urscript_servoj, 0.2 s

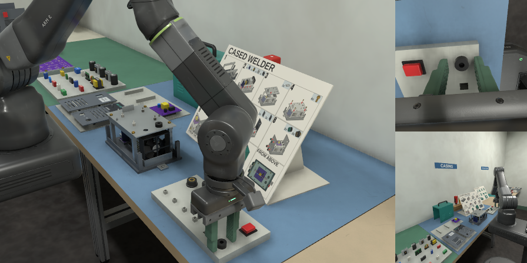R joints 57 59 78 0 43 -148, 304 -504 833, 0 0 -100, -100 -1 0, 36. Torso joints 511. Base. Camera -54 -946 1339, 51 74 -44, 82 -57 0
servoj([1.0031, 1.0336, 1.3530, 0.0030, 0.7542, -2.5838])
rq_move(173)
set_torso([0.511])
set_base([0.000, 0.000, 0.0000])

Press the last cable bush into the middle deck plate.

servoj([1.0024, 1.0373, 1.3545, 0.0028, 0.7479, -2.5828])
